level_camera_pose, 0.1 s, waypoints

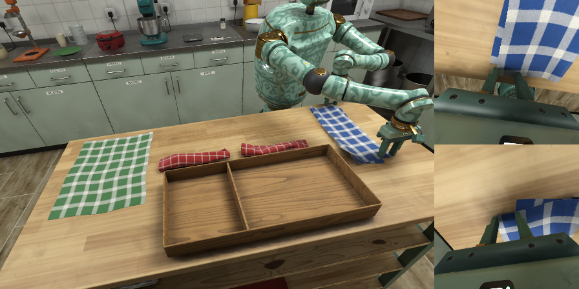R 589 591 627, 1 100 0, -99 1 -17, 36. L 528 589 1002, 0 100 1, -99 0 -12, 36. Base. Camera 606, -4 63 77, 100 6 0
R647648407501600500401501483036 L632647501500600501401500488036 B500500500

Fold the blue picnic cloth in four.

L632647501501600502401501488036
